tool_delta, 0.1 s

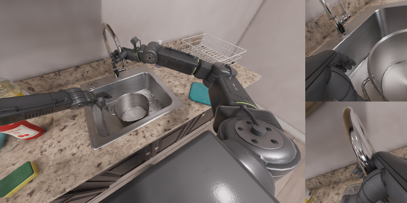R -194 265 470, -89 34 -32, -34 0 94, 44, tips 13 11 105, 18 68 105, 3 68 105, -10 68 102, -23 70 92. L -255 476 356, 26 97 2, 10 -1 -99, 81, tips 13 10 103, 18 -89 104, 3 -90 105, -11 -90 102, -24 -88 86. Camera 674, 0 79 62, 100 0 0

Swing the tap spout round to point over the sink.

R507493518506500497499t500500500i500500500m500500500r500500500 L498499505501500500500
